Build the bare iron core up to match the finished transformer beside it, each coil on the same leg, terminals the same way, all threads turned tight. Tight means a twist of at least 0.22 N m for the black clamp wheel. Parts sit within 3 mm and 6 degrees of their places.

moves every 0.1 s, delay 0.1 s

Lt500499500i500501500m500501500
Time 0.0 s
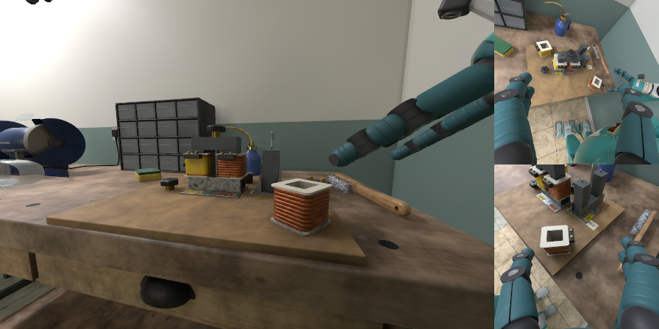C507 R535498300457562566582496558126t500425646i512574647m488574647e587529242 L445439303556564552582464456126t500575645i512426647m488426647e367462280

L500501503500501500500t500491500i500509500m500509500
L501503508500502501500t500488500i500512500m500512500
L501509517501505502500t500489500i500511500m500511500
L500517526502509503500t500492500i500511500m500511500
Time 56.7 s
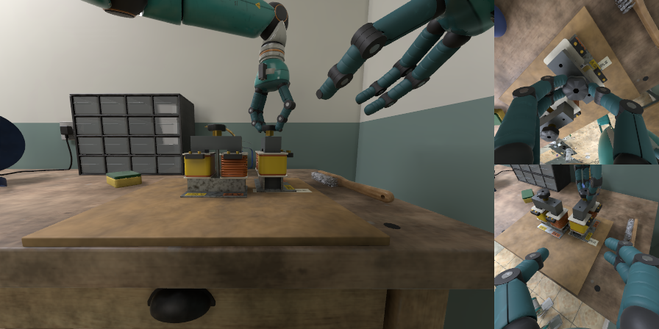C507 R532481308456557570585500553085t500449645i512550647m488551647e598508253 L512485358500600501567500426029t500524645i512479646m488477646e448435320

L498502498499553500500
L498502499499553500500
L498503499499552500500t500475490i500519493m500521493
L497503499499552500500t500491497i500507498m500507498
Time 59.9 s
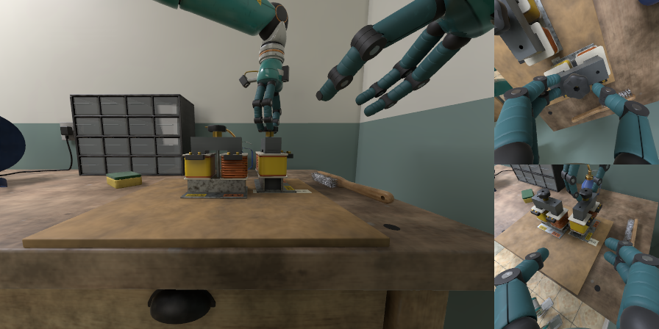C507 R532481308456557570585500553085t500449645i512550647m488551647e598509252 L512485358500600500544500590046t500532645i512468646m488469646e450428317

L499500500500447501500e504491494
L500500500501448501500
L500499500501447500500
L500500499500447500500
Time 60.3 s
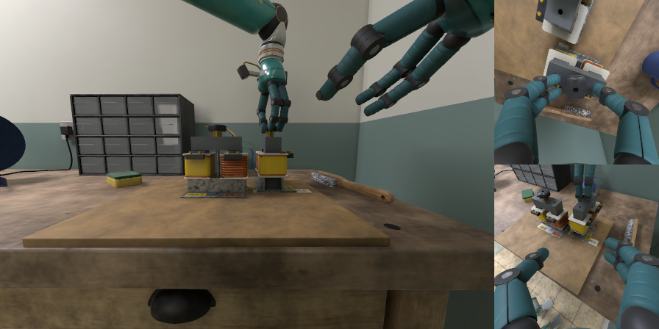C507 R532481308456557570585500553085t500449645i512550647m488551647e598509253 L511485358500600500458500591046t500532645i512468646m488469646e451424315

L500500500500447500500
L500500500500448501500
L500499499501448500500
L500500499501450500500t500497500i500504500m500504500e505490493
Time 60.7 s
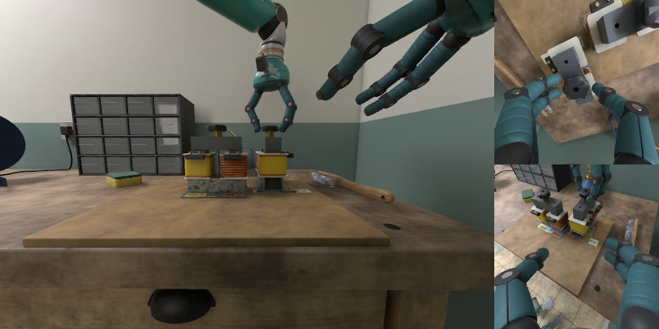C507 R532481308456557570585500553085t500449645i512550647m488551647e598509253 L511485358500600500406500534046t500532645i512468646m488469646e453422313

L499500500500467500500t500496500i500505500
L500500500500486500500i500505500m500504500
L500500500500496500500t500496500i500505500m500504500
L500500500500503500500t500496500i500505500m500504500
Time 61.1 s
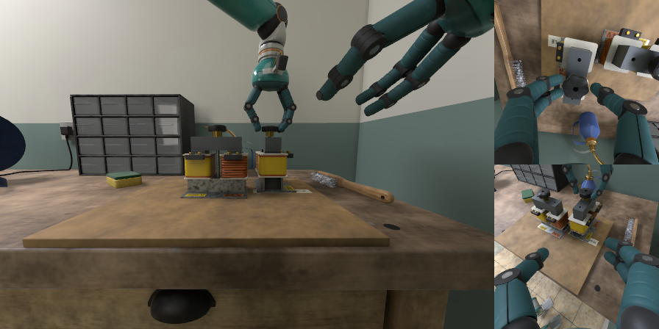C507 R532481308456557570585500553085t500449645i512550647m488551647e598509252 L511485358500600500401500485040t500529645i512472646m488472646e454419311

L500500500500523500500i500505500m500504500
L500500501500544500500t500496500i500505500m500501500
L500501500499553500500t500495499i500505499m500504499
L500501500499555500500t500482494i500514495m500514496
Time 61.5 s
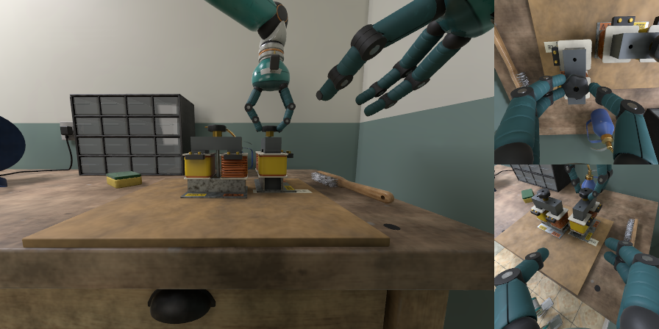C507 R532481308456557570585500553085t500449645i512550647m488551647e598509252 L511485358500600500401500517034t500526645i512476647m488475646e453421312

L500501500499555500500t500471487i500522491m500523492
L500500500500555500500t500475490i500519493m500519494
L500500500500555499500t500476491e497505504
L501500500499555499500
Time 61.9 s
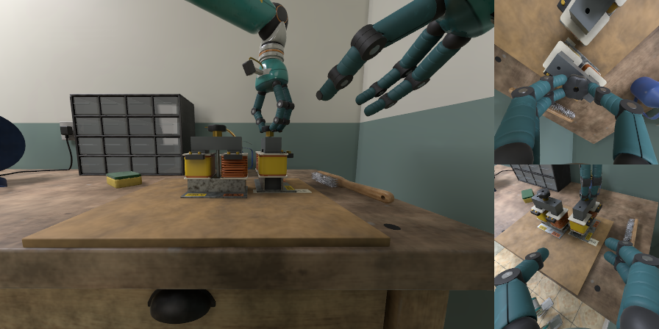C507 R532481308456557570585500553085t500449645i512550647m488551647e598509252 L511485358500600500445500584030t500524644i512478646m488477646e451425315

L501500500499555500500t500475490i500520493m500520493
L501500500500556500500
L501500499500555500500t500472488i500522492m500522492
L500500499499555500500t500469486i500525491m500525491
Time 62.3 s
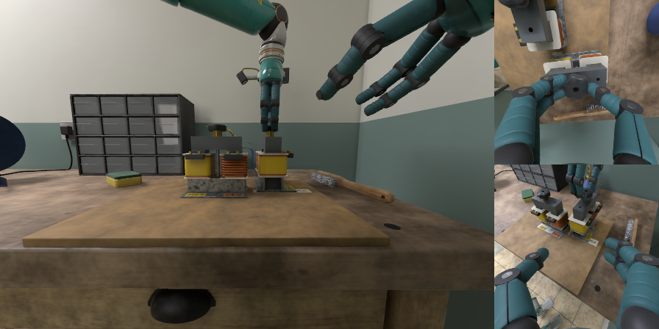C507 R532481308456557570585500553085t500449645i512550647m488551647e598509252 L512485358500600500524500597030t500524645i512478646m488477646e450428317

L500500499499555499500t500468484i500526490m500526490e497504502
L500500499499555499500
L500500498500555500500t500470486i500524491m500523491
L500500498500555500500t500469485i500524490m500524491
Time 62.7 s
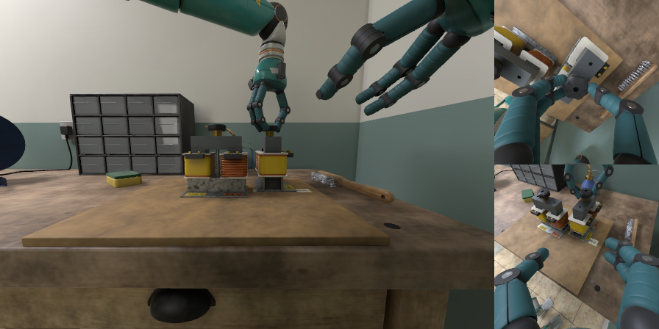C507 R532481308456557570585500553085t500449645i512550647m488551647e598509253 L512485358501600500582500557029t500524644i512478646m488477646e449430318

L500500498499556500500t500468484i500526489m500525490
L500500498499556500500
L499500498499555500500e499504502
L499500498499555500500
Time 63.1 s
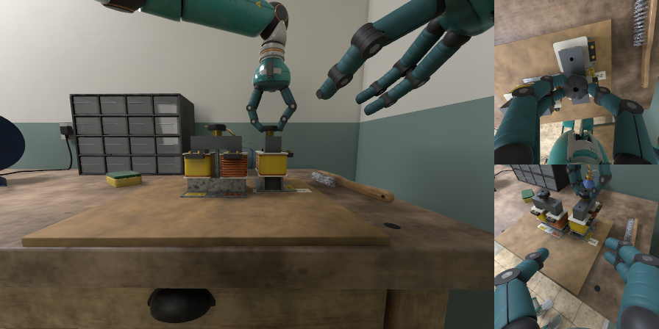C507 R532481308456557570585500553085t500449645i512550647m488551647e598508253 L512485358500600500595500468029t500524644i512478646m488477646e449433320

L499500498499555500500
L499500499499556499500
L499500499499556499500
L498500499500555500500e498502501
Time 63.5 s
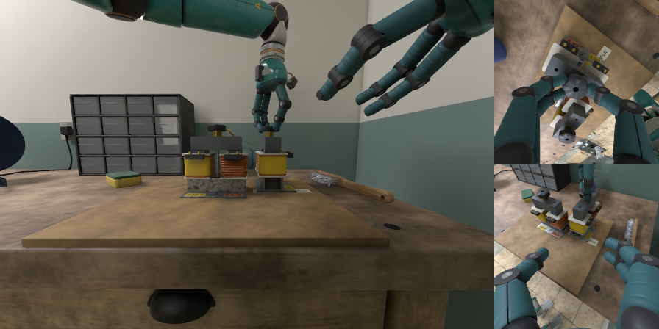C507 R532481308456557570585500553085t500449645i512550647m488551647e598509252 L512485358500600500541500409029t500524644i512478646m488477646e448436321

L498500499500555500500
L498500499499555500500t500475490i500520493m500520493
L498500500499555500500t500491497i500507498m500507498
L499500500499551500500t500501500i500499500m500499500
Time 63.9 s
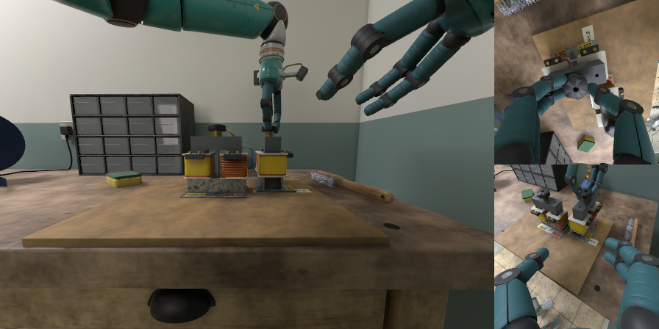C507 R532481308456557570585500553085t500449645i512550647m488551647e598509253 L512485358500600501470501405029t500524644i512478646m488477646e447438321

L499500500499532500500t500502500i500498500m500498500
L499501500499512500500t500503500i500498500m500498500
Lt500504500i500497500m500497500
Lt500506500i500493500m500494500
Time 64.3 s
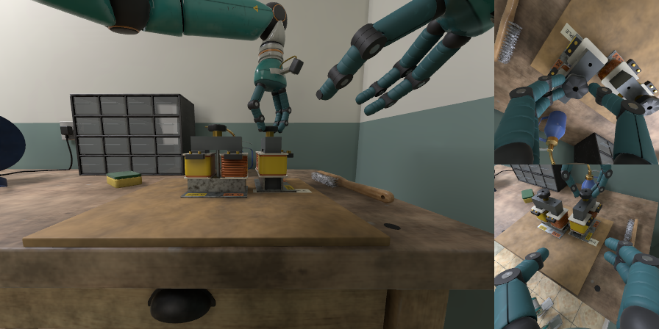C507 R532481308456557570585500553085t500449645i512550647m488551647e598509253 L511485358501600500422500438035t500527645i512475647m488474646e447440322

Lt500504501i500493500m500494500
Lt500503501i500496500m500496500
L500499500501491500500m500499500
L501499500501471501500e502495498
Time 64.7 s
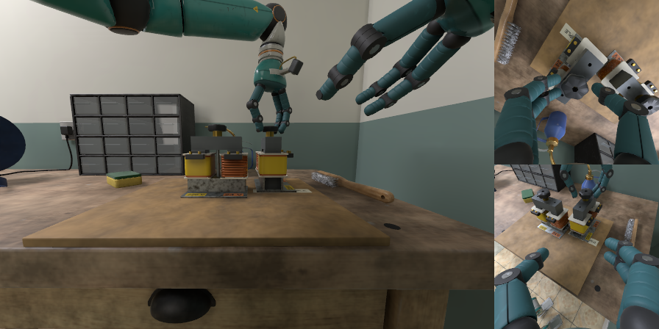C507 R532481308456557570585500553085t500449645i512550647m488551647e598509253 L511485358500600500422500438045t500532645i512469647m488469646e447440322

L501500500500453501500
L501500499500446500500
L500500500501445500500e498493497
L500500500501445500500
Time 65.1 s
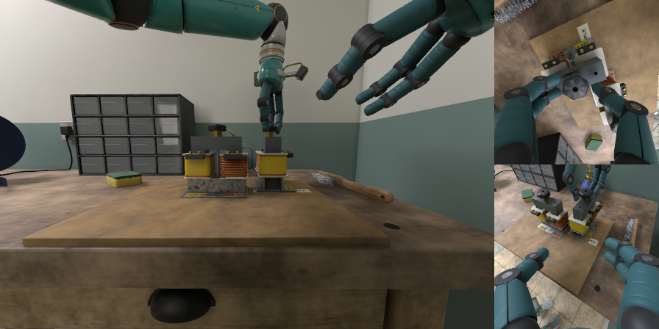C507 R532481308456557570585500553085t500449645i512550647m488551647e598509253 L512485357500600500470500404047t500532646i512468647m488468646e448438322

L500500500500445500500
L501500500500446500500
L501499501500446501500
L500500500500445501500e501492496
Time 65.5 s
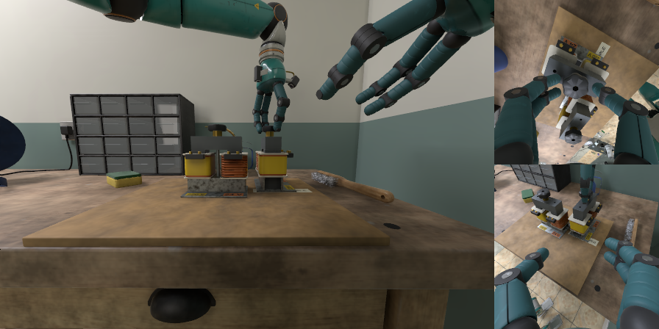C507 R532481308456557570585500553085t500449645i512550647m488551647e598509253 L512485358500600500550500413047t500532646i512468647m488468646e448436321

L500500500501445500500
L500499501501445500500
L500501501500445501500
L500500501500445501500
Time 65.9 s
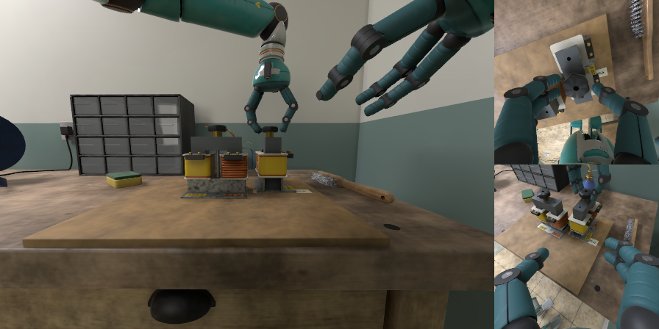C507 R532481308456557570585500553085t500449645i512550647m488551647e598509252 L512485358500600500597500477047t500532646i512468647m488468646e448433319

L501500500501446500500e501492496
L500500500501446500500
L499500500500445501500
L500500500500445501500
